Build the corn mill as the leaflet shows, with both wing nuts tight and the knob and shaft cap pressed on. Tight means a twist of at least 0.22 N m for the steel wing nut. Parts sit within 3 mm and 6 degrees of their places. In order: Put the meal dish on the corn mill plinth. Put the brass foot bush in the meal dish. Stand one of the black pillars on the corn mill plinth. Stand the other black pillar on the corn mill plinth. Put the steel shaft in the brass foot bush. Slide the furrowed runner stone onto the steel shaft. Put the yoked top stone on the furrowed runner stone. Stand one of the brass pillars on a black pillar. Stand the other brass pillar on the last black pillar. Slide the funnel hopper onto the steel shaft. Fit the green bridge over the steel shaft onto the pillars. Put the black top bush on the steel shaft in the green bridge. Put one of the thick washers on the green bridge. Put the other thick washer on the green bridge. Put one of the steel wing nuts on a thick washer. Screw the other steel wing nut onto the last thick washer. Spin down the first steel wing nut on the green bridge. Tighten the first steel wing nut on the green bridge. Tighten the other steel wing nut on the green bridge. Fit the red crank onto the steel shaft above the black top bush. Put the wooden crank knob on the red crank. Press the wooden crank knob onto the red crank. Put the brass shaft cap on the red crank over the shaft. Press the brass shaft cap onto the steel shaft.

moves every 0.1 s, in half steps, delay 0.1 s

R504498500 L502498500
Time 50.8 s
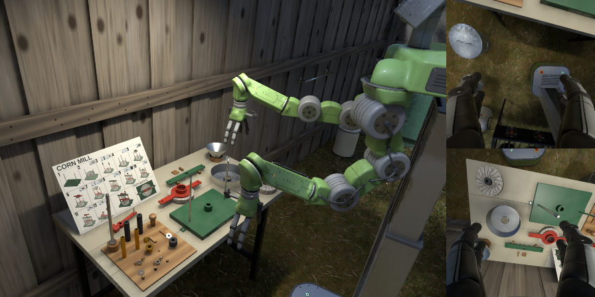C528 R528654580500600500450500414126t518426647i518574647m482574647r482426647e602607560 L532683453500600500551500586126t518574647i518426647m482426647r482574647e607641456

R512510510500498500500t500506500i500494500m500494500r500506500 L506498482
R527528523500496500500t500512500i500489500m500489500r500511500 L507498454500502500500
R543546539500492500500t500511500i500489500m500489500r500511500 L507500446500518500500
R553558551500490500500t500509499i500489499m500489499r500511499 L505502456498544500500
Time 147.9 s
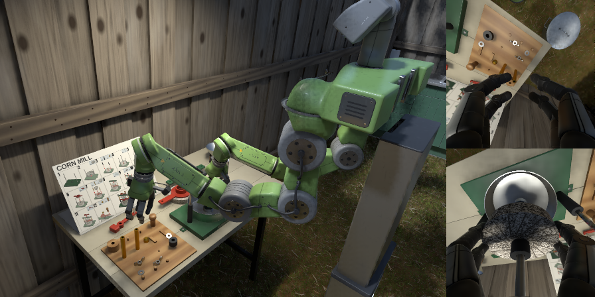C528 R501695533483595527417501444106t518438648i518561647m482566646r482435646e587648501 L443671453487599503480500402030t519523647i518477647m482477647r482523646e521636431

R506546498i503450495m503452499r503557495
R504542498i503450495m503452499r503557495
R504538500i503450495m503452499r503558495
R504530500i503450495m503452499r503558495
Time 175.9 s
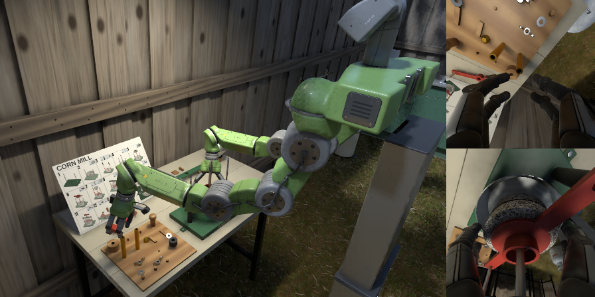C528 R500704538499595469600500498126t519425646i518578645m482580644r482420643e568632521 L420697463477597505480500402036t519526647i518474647m482474647r482525646e509639434

R510426506500506500500m500498501r500503502
R522430519500524498500r500502501
R539438539502546498500 L504496500
R549450553502560498500
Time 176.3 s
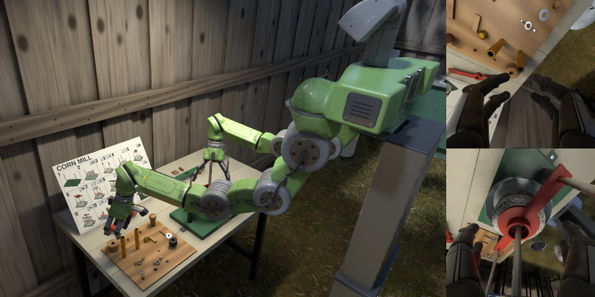C528 R503689541496596471599500485126t518423645i518577645m482578645r482422645e572631520 L419699464475597505480500402036t519526647i518474647m482474647r482525646e508639435

R551460559502564498500
R551470559502566496500
R551482559500566496500
R553492561500564496500
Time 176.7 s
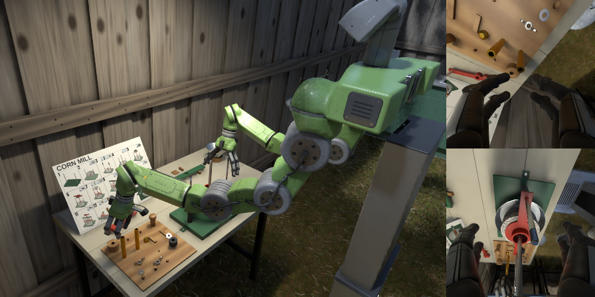C528 R513681553484596478581500441126t518423645i518577645m482578645r482423645e583636521 L419699464475597505480500402036t519526647i518474647m482474647r482525646e508639435

R553500561500564494500
R553508561500564494500
R553516561498564496500
R553518563498564496500
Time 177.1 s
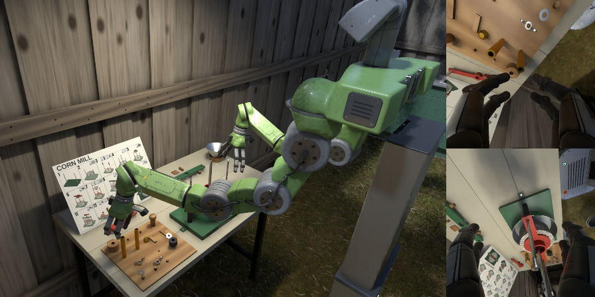C528 R523682567478597487544497410126t518423645i518577645m482578645r482423645e590640523 L419699464475597505480500402036t519526647i518474647m482474647r482525646e508639435

R555520561498564494500
R553520561500564494500
R553520561500566494500
R553520561500566496500
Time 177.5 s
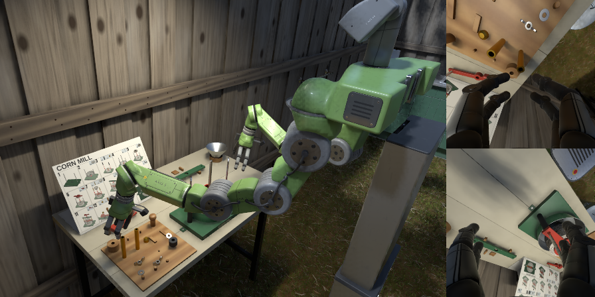C528 R535687581478597496496495400126t518423645i518577645m482578645r482423645e596644525 L419699464475597505480500402036t519526647i518474647m482474647r482525646e508639435

R551520561500564496500
R551518563500564494500
R551518563500564494500
R553520561500564496500
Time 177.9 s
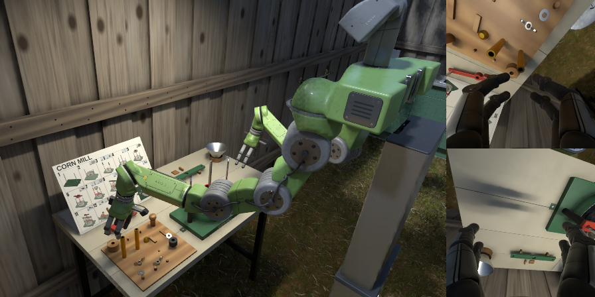C528 R546691595482598505450495414126t518423645i518577645m482578645r482423645e599645528 L419699464475597505480500402036t519526647i518474647m482474647r482525646e508639435

R553520561500566496500
R551520561500566494500
R551520563500564494500
R551518563500564496500
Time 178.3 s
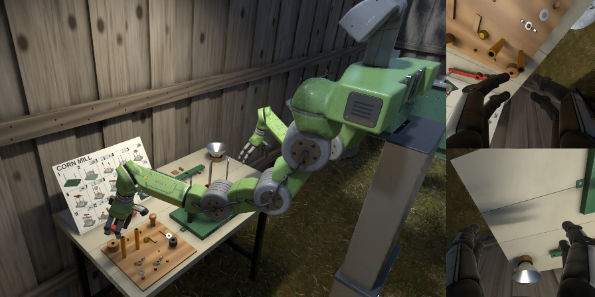C528 R557696608489599511415497448126t518423645i518577645m482578645r482423645e600645533 L419699464475597505480500402036t519526647i518474647m482474647r482525646e508639435

R549518561500564496500
R541514549500552496500
R531510533502536496500
R518504518502522498500
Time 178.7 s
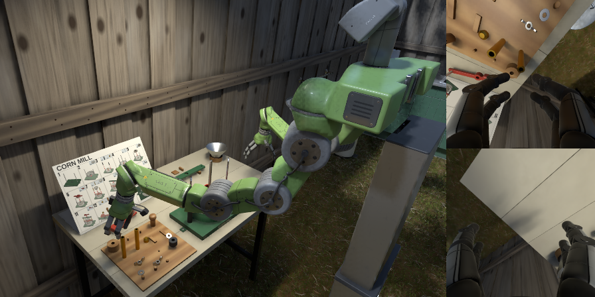C528 R566700621498599513401499487126t518423645i518577645m482578645r482423645e600641542 L419699464475597505480500402036t519526647i518474647m482474647r482525646e508639435

R508500506
hold
hold
hold
hold
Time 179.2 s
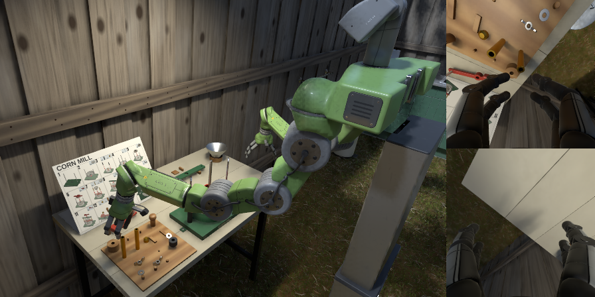C528 R568700622499599514400500494126t518423645i518577645m482578645r482423645e600640543 L419699464475597505480500402036t519526647i518474647m482474647r482525646e508639435

R498498498
R498500498
hold
hold
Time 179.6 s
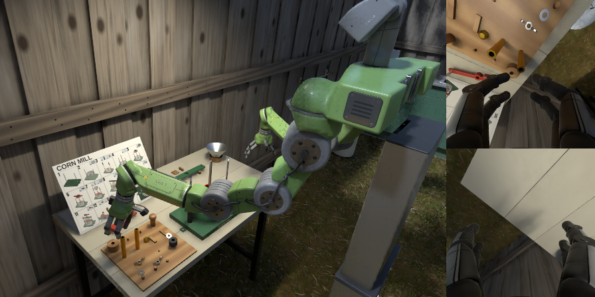C528 R568701622499599514400500493126t518423645i518577645m482578645r482423645e600640543 L419699464475597505480500402036t519526647i518474647m482474647r482525646e508639435

L502500498
L502516498
L500530498
L500536498
L500532498
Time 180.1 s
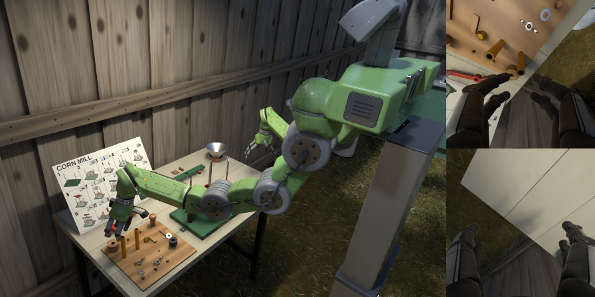C528 R568701622499599514400500493126t518423645i518577645m482578645r482423645e600640543 L419702464475597505480500402036t519526647i518474647m482474647r482525646e508640435

L502526498
L502518498
L504510498
hold
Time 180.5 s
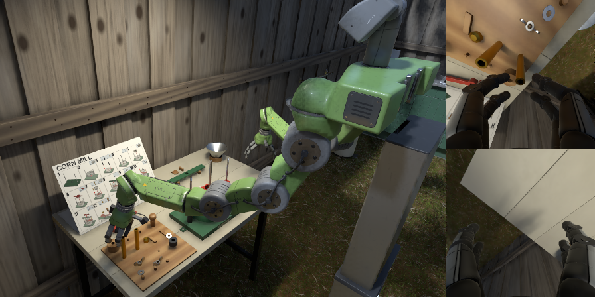C528 R567701622499599514400500493126t518423645i518577645m482578645r482423645e600640543 L419709464475597505480500402036t519526647i518474647m482474647r482525646e508640435

hold
hold
Lt500486500i500507502
Li500515496
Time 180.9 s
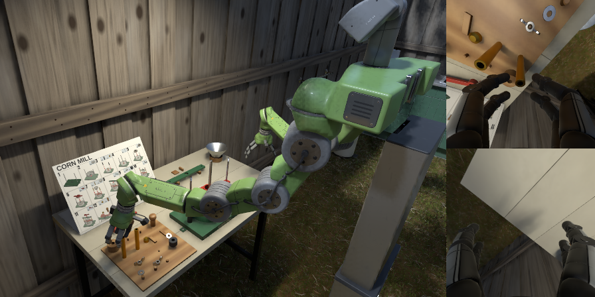C528 R567701622499599514400500493126t518423645i518577645m482578645r482423645e600640543 L419709464475597505480500402036t519526647i518474647m482474647r482525646e508641435

Lt500486500i500515496
Li500515495
Lt500495499i500514494
Lt499492498i500514494
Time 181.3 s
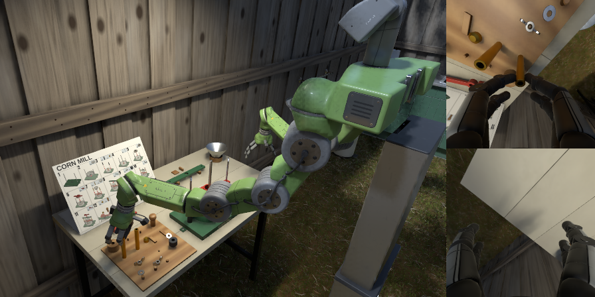C528 R567701622499599514400500493126t518423645i518577645m482578645r482423645e600640543 L419709464475597505480500402011t519513648i518486645m482474647r482525646e508641435

Lt499489496
Lt499486495
Lt500483493
Lt501481491
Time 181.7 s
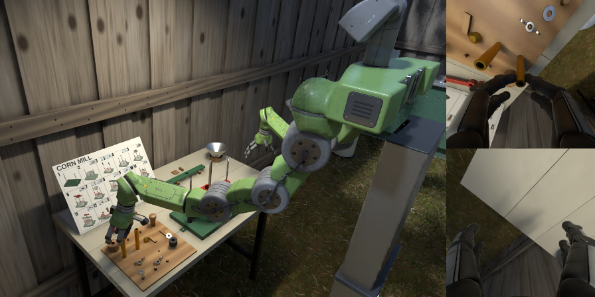C528 R567701622499599514400500493126t518423645i518577645m482578645r482423645e600640543 L419709464475597505480500402010t518512648i518486645m482474647r482525646e508641435

hold
hold
L502480498
L502464498
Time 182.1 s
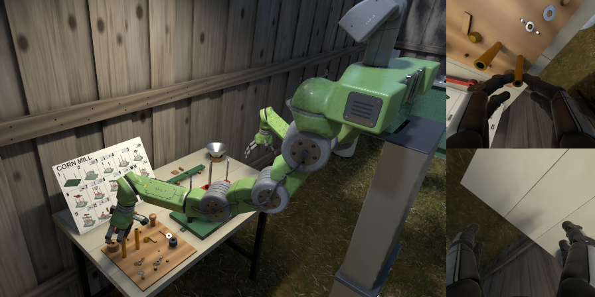C528 R567701622499599514400500493126t518423645i518577645m482578645r482423645e600640543 L419709464475597505480500402009t519508646i518483645m482474647r482525646e508641435

L500460500
L502468498
L502480498
hold
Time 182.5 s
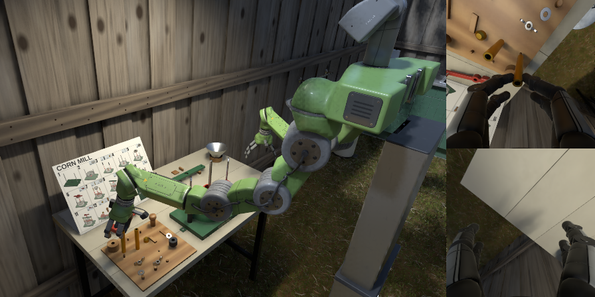C528 R568701622499599514400500493126t518423645i518577645m482578645r482423645e600640543 L419702464475597505480500402009t519508646i518483645m482474647r482525646e508640435

hold
L484482518
L473462539
L489444560
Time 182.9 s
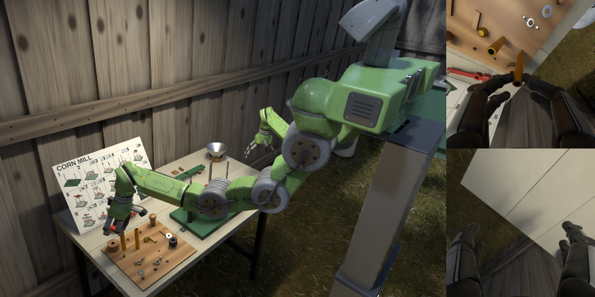C528 R568701622499599514400500493126t518423645i518577645m482578645r482423645e600640543 L417699466475597505480500402009t519508646i518483645m482474647r482525646e507638436

L522442574
L548442577
L566446573
L574448570
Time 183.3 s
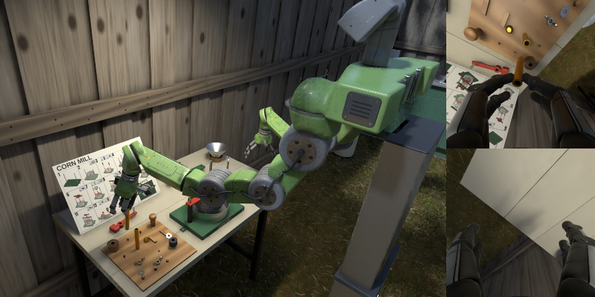C528 R567701623499599514400500493126t518423645i518577645m482578645r482423645e600640543 L422688482474597505480500402009t519508646i518483645m482474647r482526646e506633443

L574452568502500500500
L574454566
L574454566
L574452568e527490533
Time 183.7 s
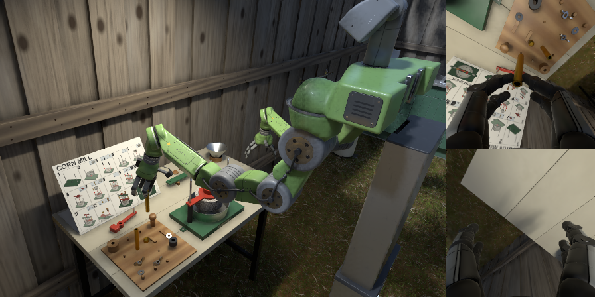C528 R568701622499599514400500493126t518423645i518577645m482578645r482423645e600640543 L437677497474596506480500402009t519508646i518483645m482474647r482526646e514633448

L576452568
L576452568
L576452568
L574452566
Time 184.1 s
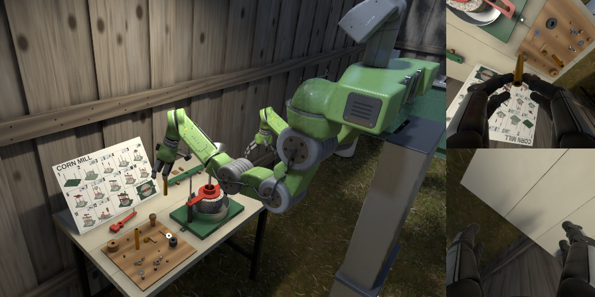C528 R568701623499599514400500493126t518423645i518577645m482578645r482423645e600640543 L453667512474596506480501402009t519508646i518483645m482474647r482526646e521630454

L574452568500502500500
L576454566
L577454564
L579456562
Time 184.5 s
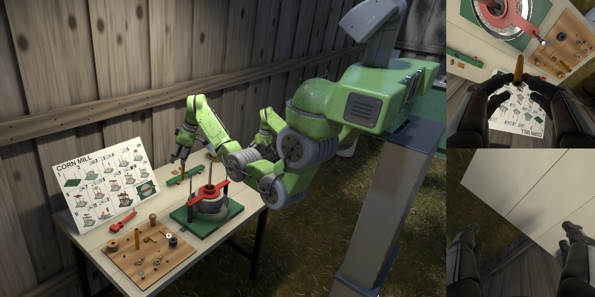C528 R568701623499599514400500493126t518423645i518577645m482578645r482423645e600640543 L469657527473596506480500402009t519508646i518482645m482474647r482526646e526624462

L581458560
R500496496 L585462556502500498500e529472535
L587462554504500498500e531474533
L591466550e535474533
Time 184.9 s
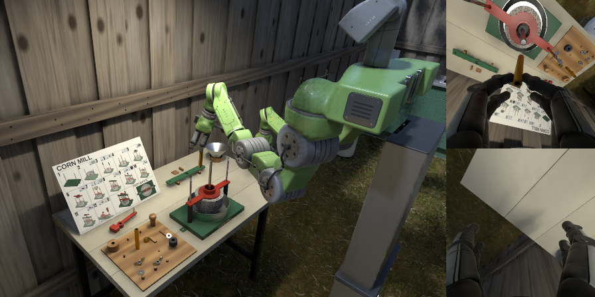C528 R568701623499599514400500493126t518423645i518577645m482578645r482423645e600640543 L487649541474596506480501402009t519508646i518482645m482474647r482526646e533617470

L593468548504500500500
L593472546
L589472544504500498500
L571476534
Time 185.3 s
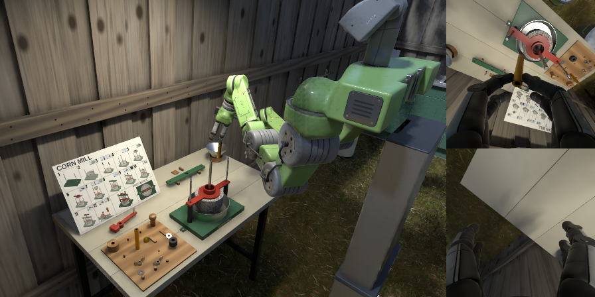C528 R568701623499599514400500493126t518423645i518577645m482578645r482423645e600640543 L507643552473596508480503402009t519508646i518482645m482474647r482526646e541612476

L548484521
L522492507
L506496498
hold
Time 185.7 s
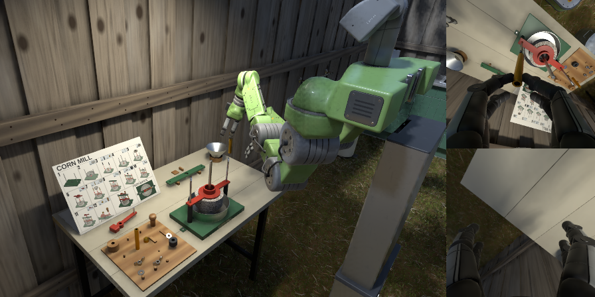C528 R568701623499599514400500493126t518423645i518577645m482578645r482423645e600640543 L516640557474596509480504402009t519508646i518482646m482474647r482526646e546607480

L500498496502500500500
hold
hold
hold
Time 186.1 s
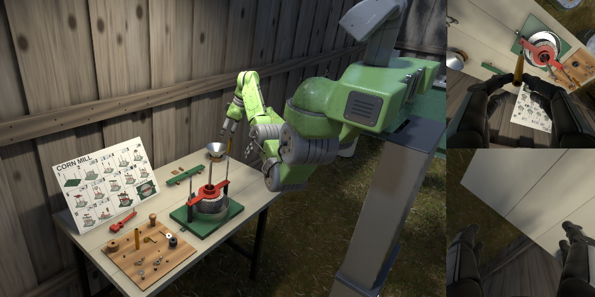C528 R567701623499599514400500493126t518423645i518577645m482578645r482423645e600640543 L516640557474596510480504402009t519508646i518482646m482474647r482526646e546607480

hold
hold
L498498492
hold
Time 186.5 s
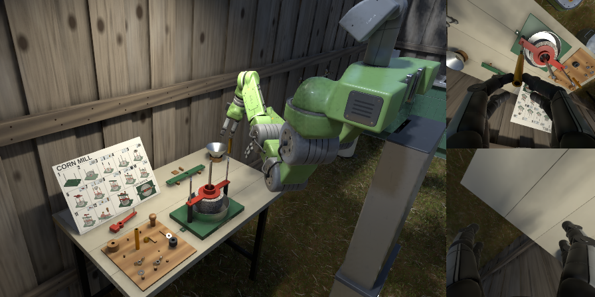C528 R568701623499599514400500493126t518423645i518577645m482578645r482423645e600640543 L516640557474596509480504402009t519508646i518482646m482474647r482526646e546607480

hold
hold
L504512496502500498500
L504526496502500496500
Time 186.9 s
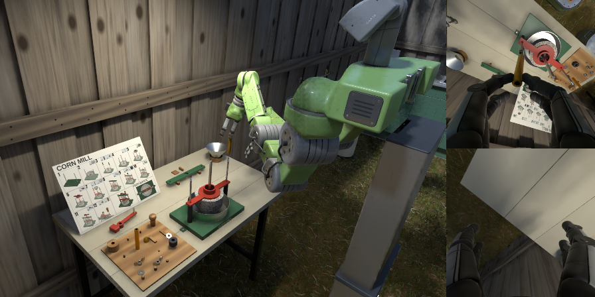C528 R567701623499599514400500493126t518423645i518577645m482578645r482423645e600640543 L515641557474596510480505402009t519508646i518482646m482474647r482526646e546608479

L500528496
L496518496
L494514496
L496514498
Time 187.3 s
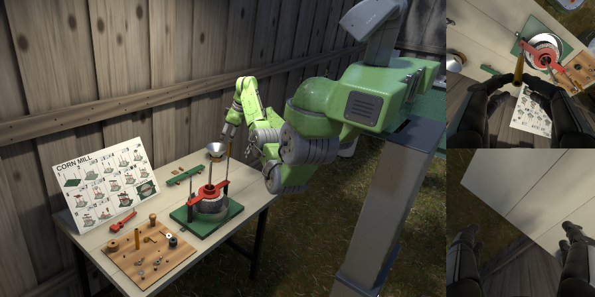C528 R567701623499599514400500493126t518423645i518577645m482578645r482423645e600640543 L515646557476596510480505402009t519508646i518482646m482474647r482526646e546611478

L500514496
L502514496
hold
hold
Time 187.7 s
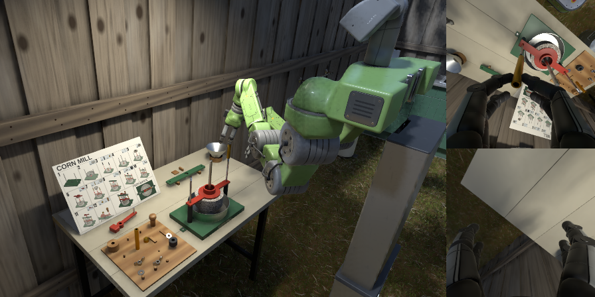C528 R568700622499599514400500493126t518423645i518577645m482578645r482423645e600640543 L515648557476596511480506402009t519506645i518481646m482474647r482526646e545612478

hold
L498496496500500498500
L500482494502500498500
L500474494
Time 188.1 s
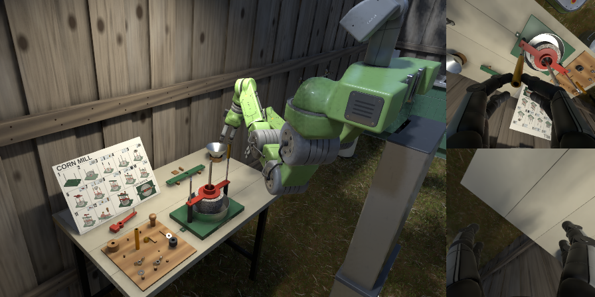C528 R567701623499599514400500493126t518423645i518577645m482578645r482423645e600640543 L515647557477597511480506402009t519506645i518481646m482474647r482526646e545612478

L500472494502500498500
L500482494
hold
L502496496
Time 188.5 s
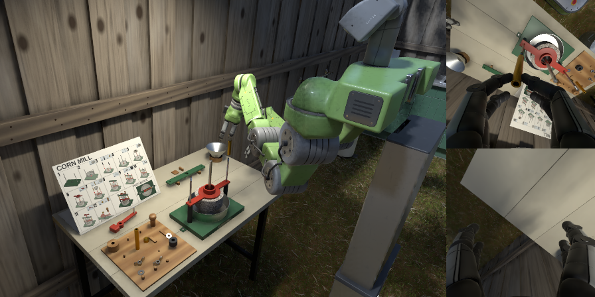C528 R568701623499599514400500493126t518423645i518577645m482578645r482423645e600640543 L515643556478597512480508402009t519506645i518481646m482474647r482526646e545610478

hold
hold
hold
L504504496
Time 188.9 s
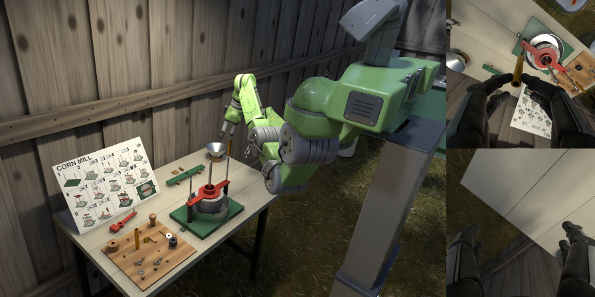C528 R567701623499599514400500493126t518423645i518577645m482578645r482423645e600640543 L515643557478597512480507402009t519506645i518481646m482474647r482526646e545609478

L508512496500500502500
L504516496
L498514498
L494514498
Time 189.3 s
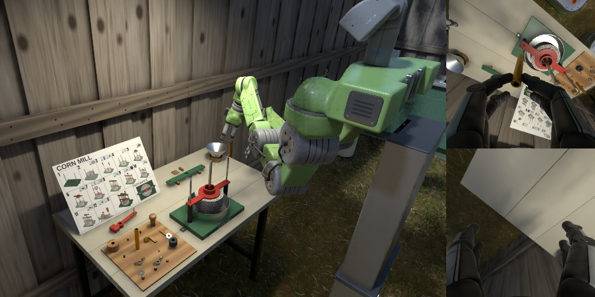C528 R568701623499599514400500493126t518423645i518577645m482578645r482423645e600640543 L516646557477597512480507402009t519506645i518481646m482474647r482526646e545611478

L494514498
L498512496
L502508496
hold
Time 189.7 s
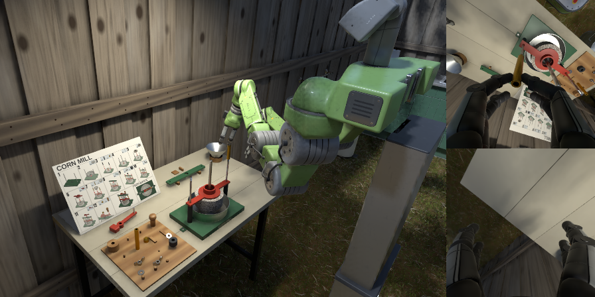C528 R567701623499599514400500493126t518423645i518577645m482578645r482423645e600640543 L515649557477597512480507402009t519506645i518481646m482474647r482526646e545613477

hold
hold
L500524496
L500550496
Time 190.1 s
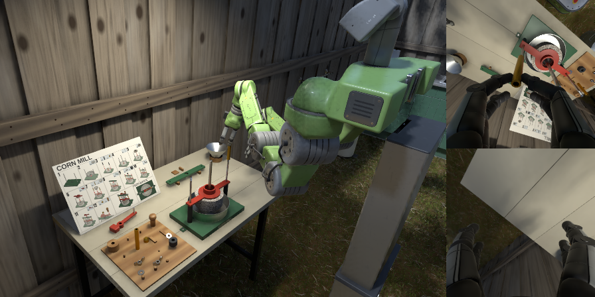C528 R568701623499599514400500493126t518423645i518577645m482578645r482423645e600640543 L515650557477597512480507402009t519506645i518481646m482474647r482526646e545613477

Re498496504 L500564494e500542496
L498562496
L500566496
L500566496
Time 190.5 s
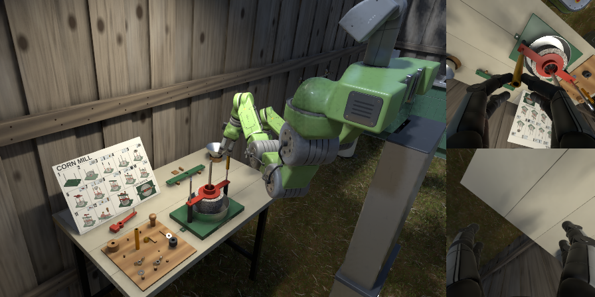C528 R567701623499599514400500493126t518423645i518577645m482578645r482423645e600639543 L515664557477597511480507402009t519506645i518481646m482474647r482526646e545621476

L500562496
L500554496
L500542498
L500528498
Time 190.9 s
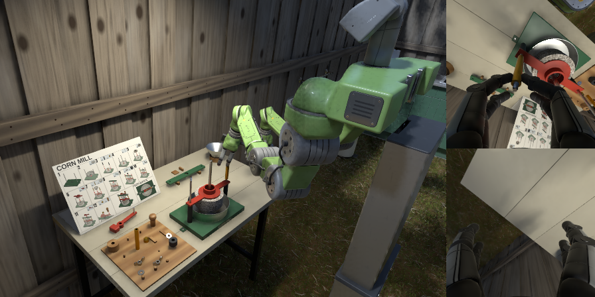C528 R568701623499599514400500493126t518423645i518577645m482578645r482423645e600639543 L515677557477597511480507402009t519506645i518481646m482474647r482526646e546627474

L500512496
hold
hold
Lt500512500i500491500
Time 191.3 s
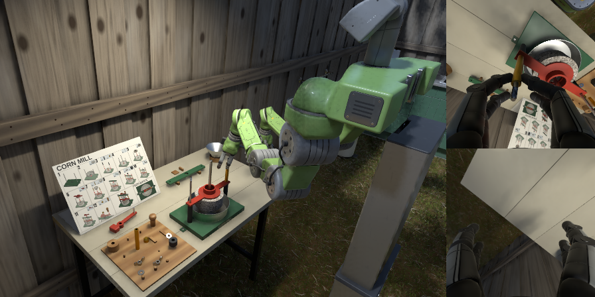C528 R568701622499599514400500493126t518423645i518577645m482578645r482423645e600639543 L515680557477597512480507402009t519506645i518481646m482474647r482526646e546628474

Lt500509497
Lt500509497i500492499
Lt500514499i500493500
Lt500512503i500499501
